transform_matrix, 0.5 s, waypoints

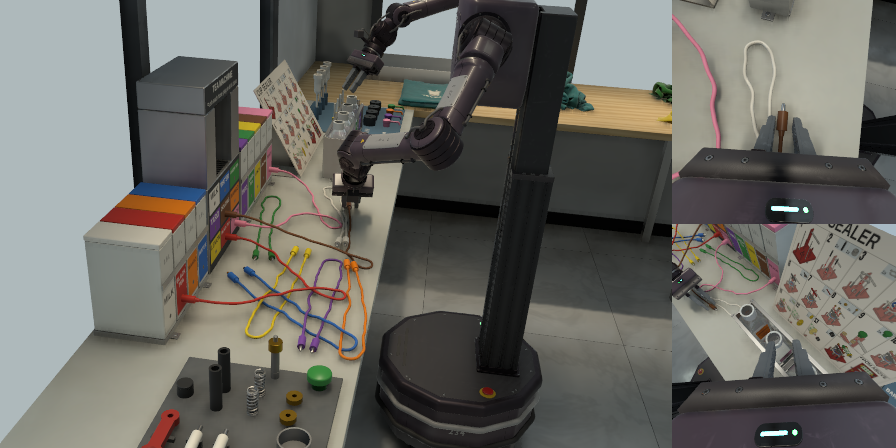R 441 -301 1015, 43 51 -74, 76 -64 0, 24. L 377 95 790, 9 -57 -82, -99 -16 -1, 24. Base. Camera 198 1941 1620, 10 -89 -44, -99 -14 5
right matrix: 0.478 0.765 0.432 0.441 0.570 -0.644 0.510 -0.301 0.668 0.002 -0.744 1.015; gripper: 0.024
left matrix: 0.124 -0.988 0.094 0.377 -0.808 -0.155 -0.569 0.095 0.577 -0.005 -0.817 0.790; gripper: 0.024
base: 0.000 0.000 0.000

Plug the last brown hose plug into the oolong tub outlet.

right matrix: 0.479 0.765 0.431 0.442 0.570 -0.644 0.510 -0.301 0.668 0.001 -0.744 1.015
left matrix: 0.127 -0.988 0.092 0.377 -0.812 -0.156 -0.562 0.092 0.569 -0.004 -0.822 0.784; gripper: 0.062
